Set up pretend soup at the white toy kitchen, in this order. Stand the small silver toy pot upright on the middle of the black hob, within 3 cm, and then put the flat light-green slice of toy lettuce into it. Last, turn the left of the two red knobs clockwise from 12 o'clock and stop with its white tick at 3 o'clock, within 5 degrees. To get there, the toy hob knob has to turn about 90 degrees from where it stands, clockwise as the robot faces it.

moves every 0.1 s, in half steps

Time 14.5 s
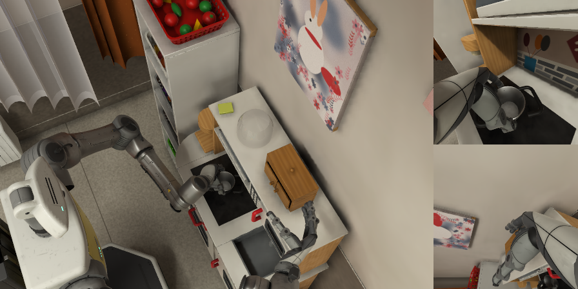C562 R549809366469487594587535533104t509490633i525612635m507613635r489613631e496883296 L504938445547588499504497400050t511494634i517404636m507452567r489453560e410885470

hold
Lt500501500
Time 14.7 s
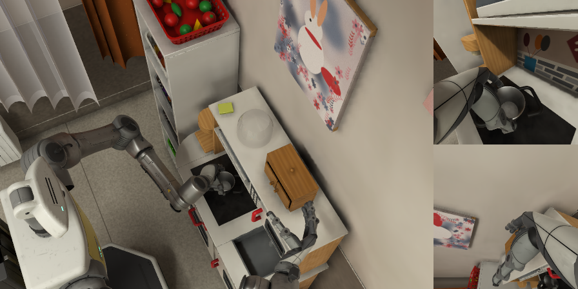C562 R549809366469487594587535533104t509490633i525612635m507613635r489613631e496883296 L504938445547588499504497400052t511495634i517402636m507452567r489453560e410885470

Li500499500
Lt499502500i500497500
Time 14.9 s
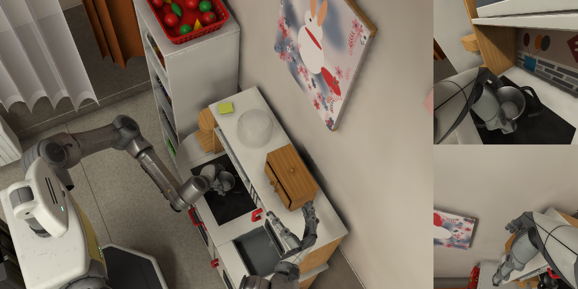C562 R549809366469487594587535533104t509490633i525612635m507613635r489613631e496883296 L504938445547588499504497400053t511496634i517402636m507452567r489453560e410885470

Lt499507500i500493500m500501504r500502503
Lt499509500i500491500m500501506r500503507
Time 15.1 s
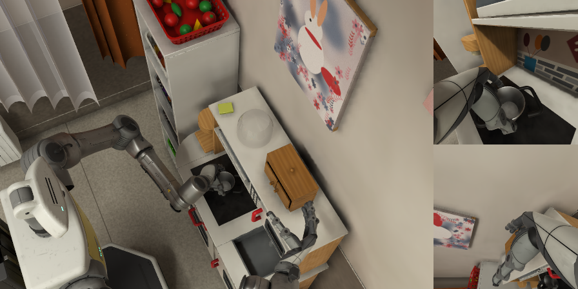C562 R549809366469487594587535533104t509490633i525612635m507613635r489613631e496882296 L504938445547588499504497400055t511497634i517400636m507452568r489453560e410885470

Li500494500m500500507r500503507
Lt500502500m500500507r500501506
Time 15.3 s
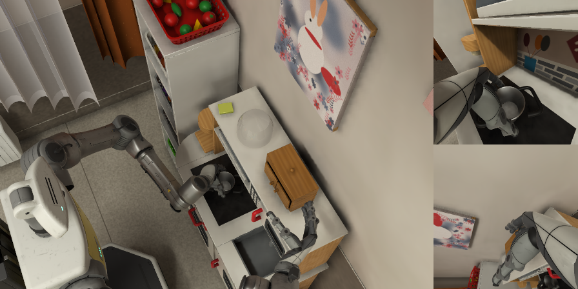C562 R549809366469487594587535533104t509490633i525612635m507613635r489613631e496882296 L504938445547588499504497400066t510505634i517392636m507453573r489456566e410885470

Lm500500506r500500504
L497496499r500500503
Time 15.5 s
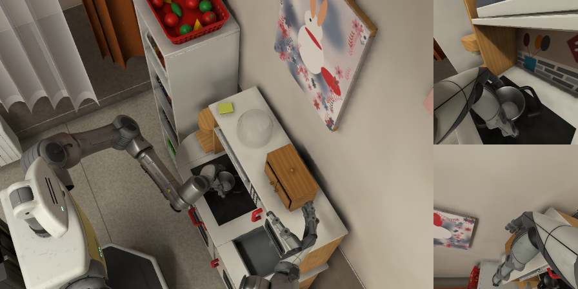C562 R549809366469487594587535533104t509490633i525612635m507613635r489613631e496883296 L504938445547588499504497400066t510505634i517392636m507453578r489456569e410885470

L493484500m500500502
L487466501499500498500
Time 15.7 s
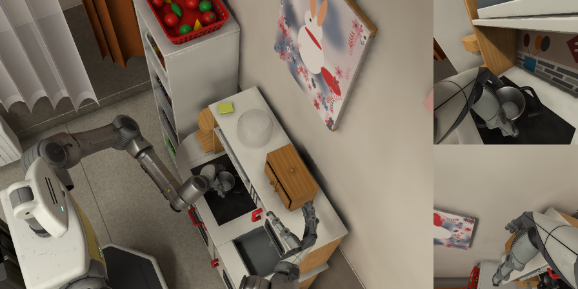C562 R549809366469487594587535533104t509490633i525612635m507613635r489613631e496883296 L504937445547588499504497400066t510504634i517392636m507453579r489456571e410885470

L477442504500502496500m500500501
L466426508501504490500e474478536
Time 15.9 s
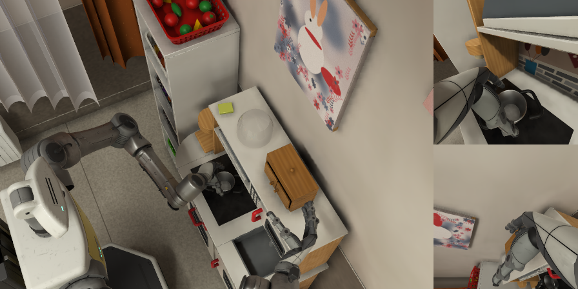C562 R549809366469487594587535533104t509490633i525612635m507613635r489613631e496883296 L502931445548588499503497400066t510504634i517392636m507453580r489456571e408884473

L453416518503506485500e459472549
L444416530503506482500e442468556
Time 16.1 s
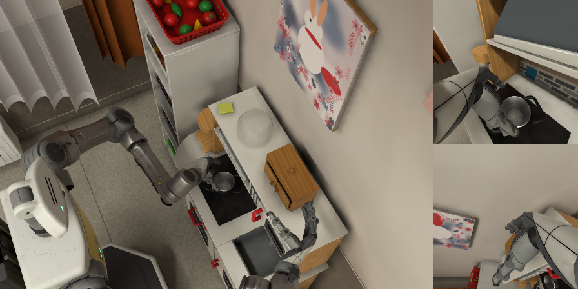C562 R549809366469487594587535533104t509490633i525612635m507613635r489613631e496883296 L497923447552585499501498400066t510504634i517393636m507453580r489456571e404881478

L438418540502506483500e432464558
L437420548502504483500e426458556
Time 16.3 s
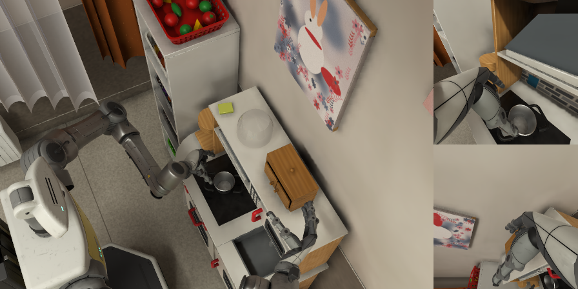C562 R549809366469487594587535533104t509490633i525612635m507613635r489613631e496883296 L491914451558582498499498400066t510504634i517393636m507453580r489456571e397877484

L441420550501504486500e421468543
L448416551500502488500e420474534
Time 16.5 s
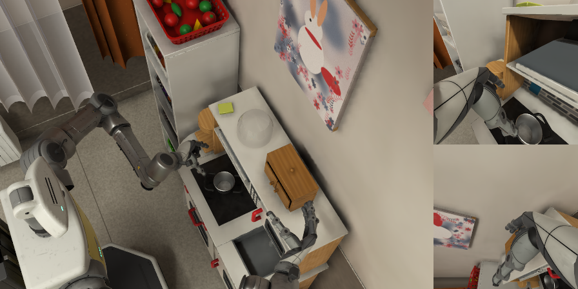C562 R549809367469487594587535533104t509490633i525612635m507613635r489613631e496883296 L485906456562578497497499400066t510504634i517393636m507453580r489456571e388874489

L457414553498500489500e434464533
L465410555499498491500e448448537
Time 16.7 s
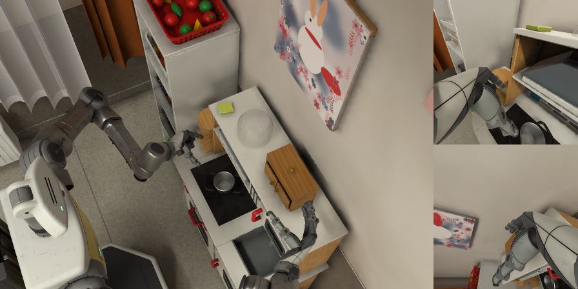C562 R549808367469487594587535533104t509490633i525612635m507613635r489613631e496882296 L481897462565576497497498400066t510504634i517393636m507453580r489456571e381870492

L477406552499496491500e464440537
L490402550499496491500e477436532
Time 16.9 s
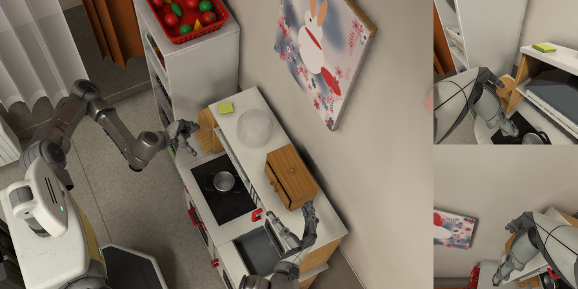C562 R549808367469488594587535533104t509490633i525612635m507613635r489613631e496882296 L478887467567574497498498400066t510504634i517392636m507453580r489456571e377864496

L502402547500496493500e493442525
L513400543500494496500e510444522
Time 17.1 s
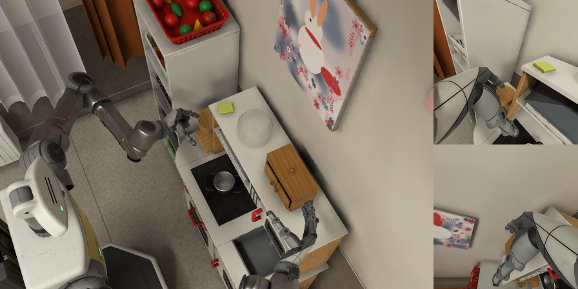C562 R549808367469487594587535533104t509490633i525612635m507613635r489613631e496882296 L478877473569572498499498400066t510504634i517393636m507453580r489456571e375857499

L528402537498492497500e532450516
L541404532498492497500e552452509
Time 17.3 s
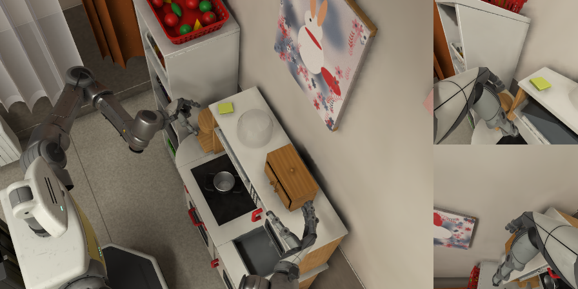C562 R549808367469488594587535533104t509490633i525612635m507613635r489613631e496882296 L481867477570571499502497400066t510504634i517393636m507453580r489456571e378852501

L555412524498490501500e572460505
L565422516498490501500e587454498
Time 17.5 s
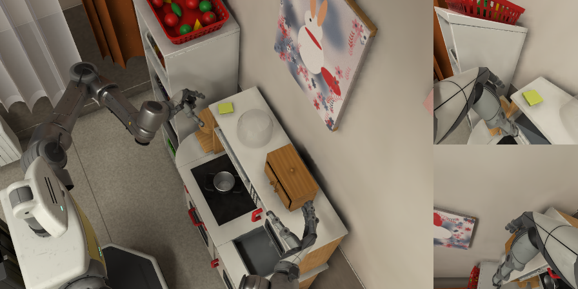C562 R549809367469488594587535533104t509490633i525612635m507613635r489613631e496883296 L487858480570571501505496400066t510504634i517392636m507453580r489456571e384847502

L568444507498488504500e592464491
L565466502500488504500e588480481
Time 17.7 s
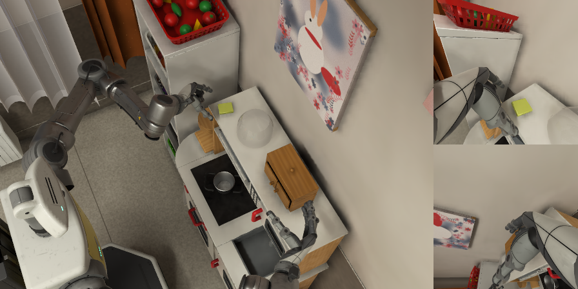C562 R549809367469488594587535533104t509490633i525612635m507613635r489613631e496883296 L494852481569572503509495401066t510504634i517392636m507453580r489456571e393843501

L552490498501490506500e573496479
L536504498502492503500e550502483
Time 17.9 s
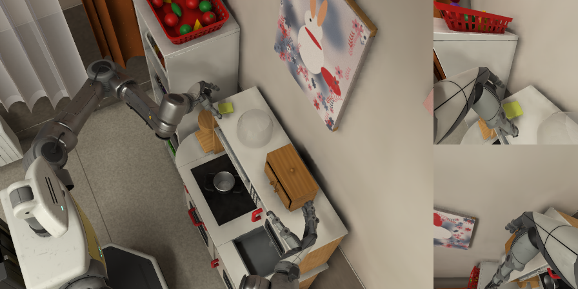C562 R549809367469487594587535533104t509490633i525612635m507613635r489613631e496882296 L500850481567574506513495401066t510504634i517393636m507453580r489456571e401842499

L515508498503494501500
hold
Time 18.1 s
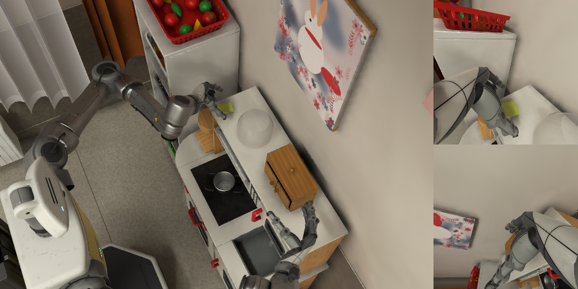C562 R549809367469487594587535533104t509490633i525612635m507613635r489613631e496883296 L503851481566574508516496401066t510504634i517393636m507453580r489456571e404842498

L497500499
hold
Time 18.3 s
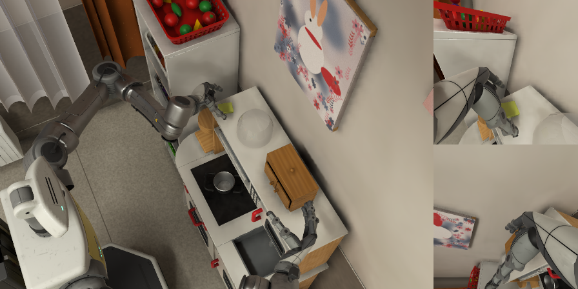C562 R549808367469487594587535533104t509490633i525612635m507613635r489613631e496883296 L502851481567574508516497401066t510504634i517393636m507453580r489456571e404842498

Li499502500
L500506500t501496500i500505500
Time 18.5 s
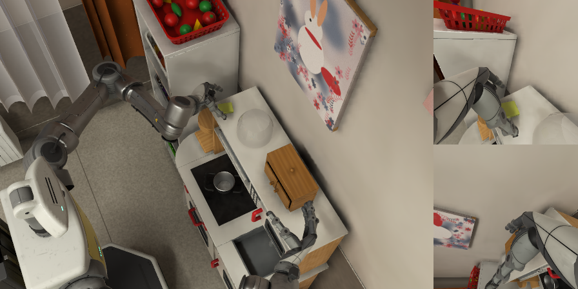C562 R549809367469488594587535533104t509490633i525612635m507613635r489613631e496883296 L503852481567574508516497401065t510504634i517393636m507453580r489456571e404843498

L502512499500498500500t501493500i500508500
L502514499t502490500i500509500
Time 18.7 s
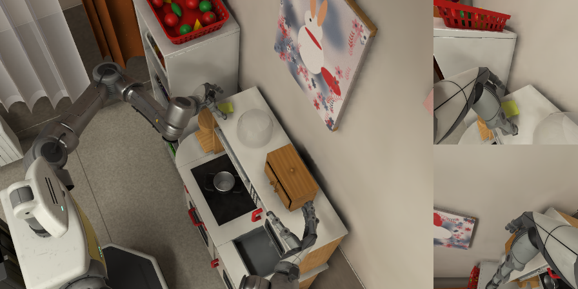C562 R549809367469488594587535533104t509490633i525612635m507613635r489613631e496883296 L503853481566574508516497401059t510500634i516398636m507453580r489456571e405843497

L502514499500496500500t502490500i500510500
L502514499t502490500i500510500
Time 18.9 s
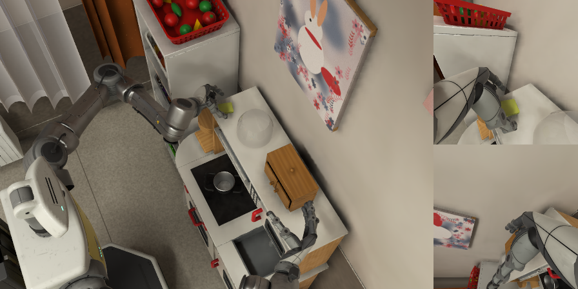C562 R549809367469488594587535533104t509490633i525612635m507613635r489613631e496883296 L503855481566574509517497402049t511494634i516405636m507453580r489456571e405844497

L503514498t500499500i500501500
L504514500t500493500i500507500m500500498r500500499
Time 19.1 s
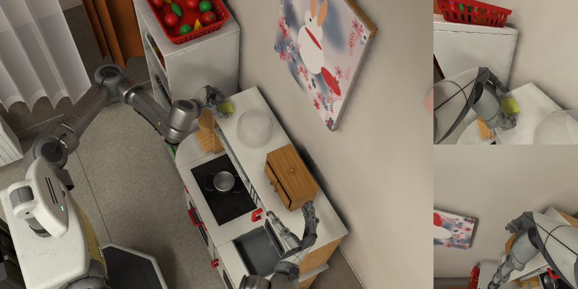C562 R549809367469488594587535533104t509490633i525612635m507613635r489613631e496883296 L504856481566574510518497402042t512490634i516409636m507453580r489456571e406845497

L503512501500498500500t500499500i500502500m500501500r500500501
L500510500t501498500i500503500m500500501
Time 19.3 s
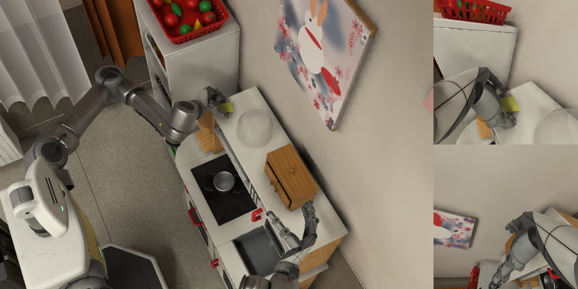C562 R549809367469488594587535533104t509490633i525612635m507613635r489613631e496883296 L505858481566574510518496402038t512487634i516412636m507453579r489456571e406846496

L499508498t500501500i500501500m500500501
L499504498t500493499i500509499m500500499r500500498
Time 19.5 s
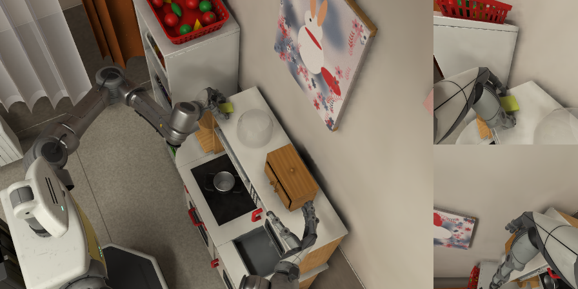C562 R549809367469487594587535533104t509490633i525612635m507613635r489613631e496883296 L505859481566574510519497402039t512488634i516412636m507453580r489456572e406847496

Lt500501500i500501500m500500499r501500500
Lt500499500i500498500m500500501
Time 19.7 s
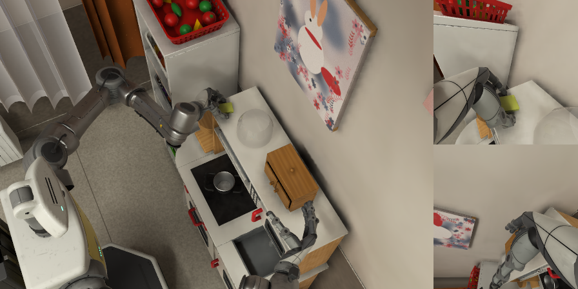C562 R549809367469487594587535533104t509490633i525612635m507613635r489613631e496883296 L505859481566574510519496402033t513485634i516417635m507453579r489456571e406847496

L498500501m500500501r500500501
Lt500501500i500503500
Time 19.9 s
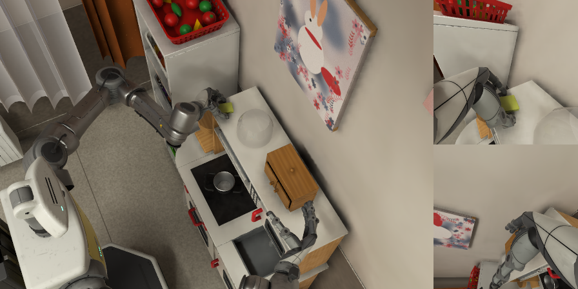C562 R549809367469487594587535533104t509490633i525612635m507613635r489613631e496883296 L505859481566574510519496402036t513486634i517414636m507453580r490456571e406847496

Lt501497500i500505500
Lt501496500
